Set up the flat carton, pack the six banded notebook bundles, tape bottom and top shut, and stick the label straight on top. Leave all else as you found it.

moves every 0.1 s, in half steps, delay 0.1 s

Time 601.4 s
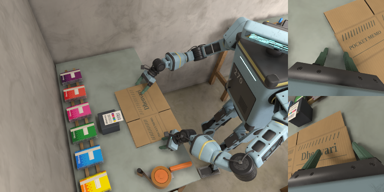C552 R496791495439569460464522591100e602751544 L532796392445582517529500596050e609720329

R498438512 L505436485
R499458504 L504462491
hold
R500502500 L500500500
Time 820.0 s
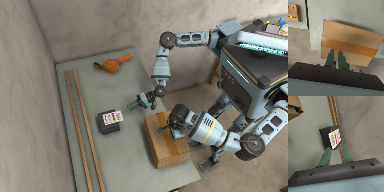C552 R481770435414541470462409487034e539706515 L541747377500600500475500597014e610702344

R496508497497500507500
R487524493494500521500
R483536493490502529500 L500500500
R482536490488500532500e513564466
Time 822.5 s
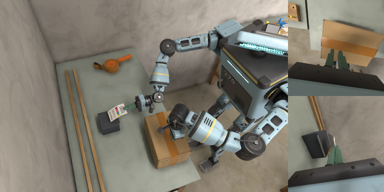C552 R476761431409513460489401494000e540710517 L541747377500600500475500597014e610701344

R538470481513456484500
R538478481511456484500
R540476481511456484500
R544476482511454486500
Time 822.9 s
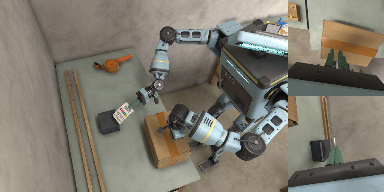C552 R484755427428527436481404480000e540700527 L541747377500600500475500597014e610701344

R549480479506452489500
R556484476500452492500
R562488475495452493500
R566490474491454496500
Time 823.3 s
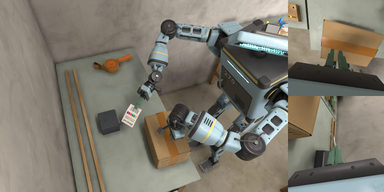C552 R496751422457534416484406470000e541700535 L541747377500600500475500597014e610701344

R566492476486460499500
R566496476481462502500
R568496477477462504500
R572498477475460501500e533612498
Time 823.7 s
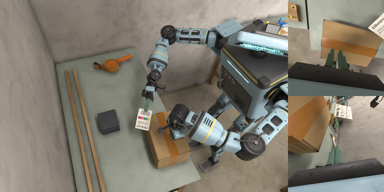C552 R510749416485524404492403477000e546722540 L541747377500600500475500597014e610701344

R574494476475460501500e530590483
R578494475473458503500e528580471
R580496477473458503500e524568462
R560496483479468502500e517546467
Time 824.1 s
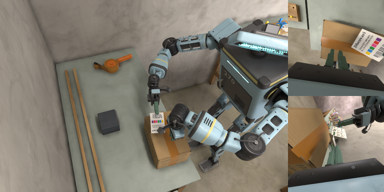C552 R524748412511509401499400491000e551736537 L541747377500600500475500597014e610701344

R528496491490484500500
R509498498
hold
hold
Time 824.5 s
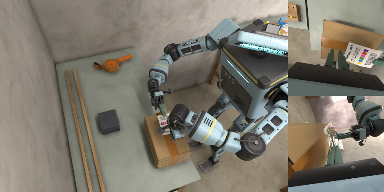C552 R532748410525499403500400501000e553742532 L541747377500600500475500597014e610701344

R498524502 L495510526
R499548504 L490524553
R499552506 L486536562
R499538506 L488540553
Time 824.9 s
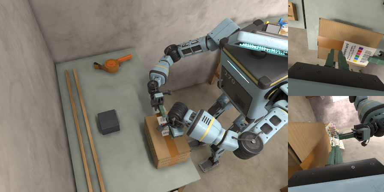C552 R532753410525500403500400500000e554745531 L540749382500600500475500597014e608703347

R499532506 L492552539
R499528504 L495560526
R500516502 L497552514
L499538504
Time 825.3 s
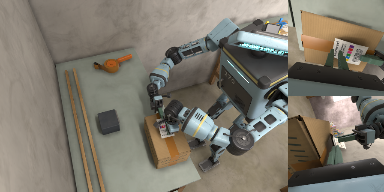C552 R532761412525499403500400500000e557748531 L538762392500600500475500597014e604710353

R500500500 L500530500
R500500500500500500514 L500530498e502508498
R500498500 L500520498
R500496502
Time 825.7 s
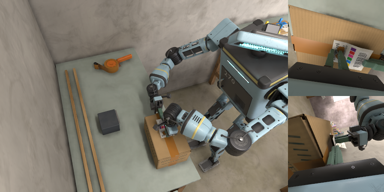C552 R532761412525499403500400501007e557748531 L538767392500600500475500597014e604711353

R500498502
R499498504
R495496517
R490494533
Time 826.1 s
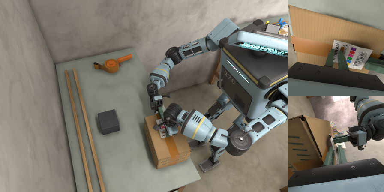C552 R532761412525500403500400500014e557748531 L538767392500600500475500597014e604711353

R486494542
R485492546 L500512498498500500514
R479480563 L500492500
R476468581 L496470511
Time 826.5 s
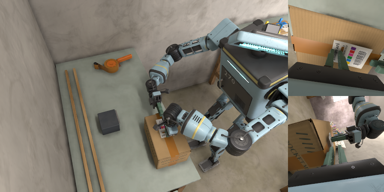C552 R529759422525500403500400500014e558745541 L538766391500600500474500597027e604711353

R474460591 L488460538
R477462585 L484472562
R488478553 L483494564
L486508548
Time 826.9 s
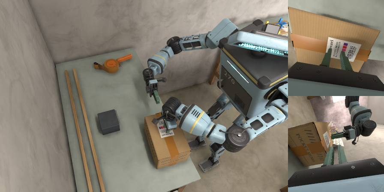C552 R524751440525500403500400500014e560739553 L535761401500600500475500597028e599709360

L493520527
L498528510
L500532502
L500530500
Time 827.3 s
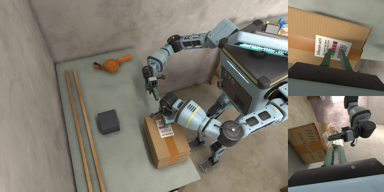C552 R524751441525499403500400501014e560739552 L534765406500600500475500597028e598711364

L500520498
Le503500496
hold
hold
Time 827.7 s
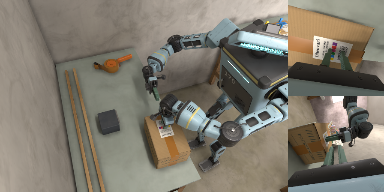C552 R525751441525499403500400501014e560739552 L534767406500600500475500597028e598711363

hold
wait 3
R496500499
hold
hold
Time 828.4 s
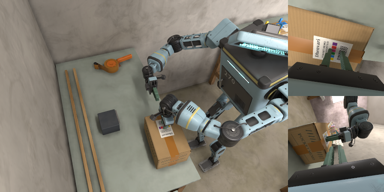C552 R524751441525499403500400501014e560739552 L534767406500600500475500597028e598711363

R498500500
hold
R498498500502500500540 L501508496500500500532
R498494500502500500540 L507476477
R498488500500500500539 L513442454
R500484498 L519424434
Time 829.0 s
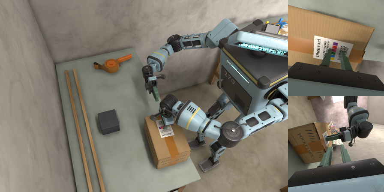C552 R524750441525500403500400500042e559739553 L535763403500600500475500597028e600709359

R500484500 L528438422
R500484500 L533462413e543478435
R500484500 L537480405e550486434
R500484500 L538490401e553492437
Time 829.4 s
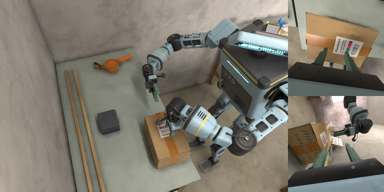C552 R524746441525500403500400500060e559737554 L541752385499600500475500597060e609704345

R500486500 L540492402
R500486500 L539494404
R500484500 L539494404
R500484500 L540494402498500498500
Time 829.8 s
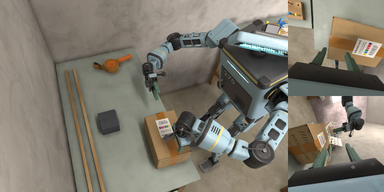C552 R524743441525500403500400500060e558736554 L548750367499600500475499597060e619703336

R500484500 L540492402
R498484500 L540492400e556490464
R498486500 L536492409e550488471
R500492500 L523496443
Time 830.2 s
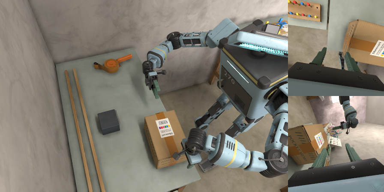C552 R524739441525500403500400500060e558734555 L557748345500600500475500597060e631702327

L508500481
hold
hold
L500500500
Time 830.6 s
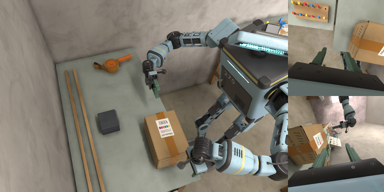C552 R524738441525500403500400500060e558734555 L559747338500600500475500597060e635702325

hold
R502500500
R502502500
hold
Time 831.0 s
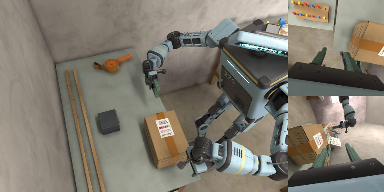C552 R524738441525500403500400500060e558734555 L559747338500600500475500597060e635702325

hold
hold
hold
hold
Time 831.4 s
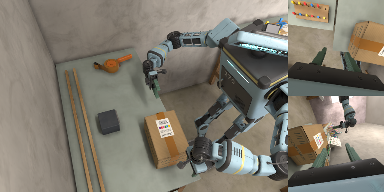C552 R524739441525500403500400500060e558734555 L559747338500600500475500597060e635702325

hold
hold
hold
hold
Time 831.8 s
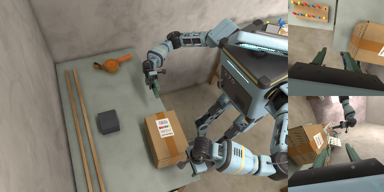C552 R524739441525500403500400500060e558734555 L559747338500600500475500597060e635702325

done
